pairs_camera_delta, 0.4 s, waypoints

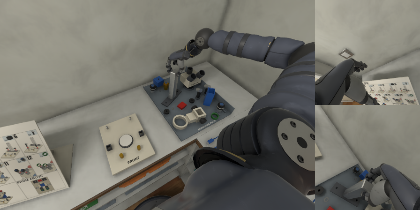R 86 -162 718, 0 64 77, -80 -46 39, 22, tips 15 28 124, 23 66 125, 6 66 125, -9 40 61, -21 40 55. L -475 -8 267, 0 64 77, 65 59 -49, 96, tips 15 12 123, 21 -106 124, 4 -106 125, -13 -107 122, -28 -104 102. Base. Head -40 50. Camera 644, 0 -64 -77

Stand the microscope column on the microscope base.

R: position x=+0 y=-10 z=-12 grip=-15 thumb thumb_x=+3 thumb_y=+26 thumb_z=-9 index index_x=-2 index_y=-14 index_z=-4 middle middle_x=+0 middle_y=-13 middle_z=-5 ring ring_x=+0 ring_y=+0 ring_z=-3 little little_x=+0 little_y=+0 little_z=-2 | L: position x=+0 y=+0 z=+0 | base forward=+0 left=+0 turn_left=+0.0 | head pan=+0.1 tilt=-0.2
